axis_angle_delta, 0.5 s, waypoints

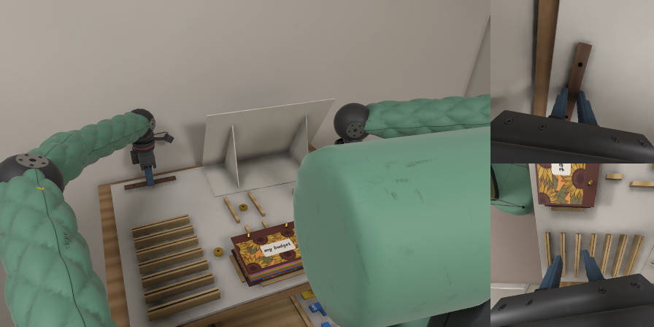R 589 -310 142, 1 0 -100, 97 26 1, 38. L 1033 125 25, -1 0 -100, -100 2 1, 19. Base. Camera -32 198 702, 80 -31 -52, -37 -93 -1

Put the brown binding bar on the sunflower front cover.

right position: -0.1 0.0 0.1
left position: -7.0 -4.1 4.5; rotation: 0.16 -0.96 0.24 0.2; gripper: 0.0
base: 0.0 0.0 0.0
